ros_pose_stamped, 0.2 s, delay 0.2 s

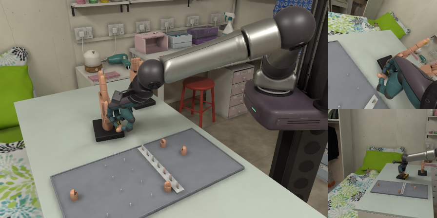R 614 207 87, 3 -1 -100, 77 -63 3, 6, tips 18 32 106, 18 60 108, 6 45 62, -10 42 56, -22 42 51. Base. Camera 503 921 528, -3 -89 -46, -100 3 0
pose: {position: {x: 0.6145, y: 0.2070, z: 0.0867}, orientation: {x: 0.904, y: 0.428, z: 0.009, w: 0.012}}
gripper: {position: 0.0055}
thumb: {thumb_x: 0.0178, thumb_y: 0.0322, thumb_z: 0.1065}
index: {index_x: 0.0180, index_y: 0.0603, index_z: 0.1081}
middle: {middle_x: 0.0062, middle_y: 0.0452, middle_z: 0.0624}
ring: {ring_x: -0.0099, ring_y: 0.0419, ring_z: 0.0561}
little: {little_x: -0.0218, little_y: 0.0418, little_z: 0.0510}
base: {forward: 0.0000, left: 0.0000, turn_left: 0.000}

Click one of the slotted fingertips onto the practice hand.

pose: {position: {x: 0.5378, y: 0.1049, z: 0.0616}, orientation: {x: 0.919, y: 0.395, z: 0.008, w: 0.011}}
gripper: {position: 0.0000}
thumb: {thumb_x: 0.0183, thumb_y: 0.0399, thumb_z: 0.1031}
index: {index_x: 0.0191, index_y: 0.0527, index_z: 0.1044}
middle: {middle_x: 0.0062, middle_y: 0.0444, middle_z: 0.0629}
ring: {ring_x: -0.0100, ring_y: 0.0422, ring_z: 0.0559}
little: {little_x: -0.0211, little_y: 0.0410, little_z: 0.0516}
